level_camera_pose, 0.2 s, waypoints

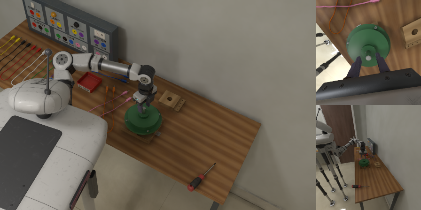R 48 1411 1109, 1 100 -1, 68 0 73, 42. Base. Camera 1569, 6 78 62, 100 -8 0
R512853527501600499568500573042 B500500500

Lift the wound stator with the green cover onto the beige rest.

R512858527
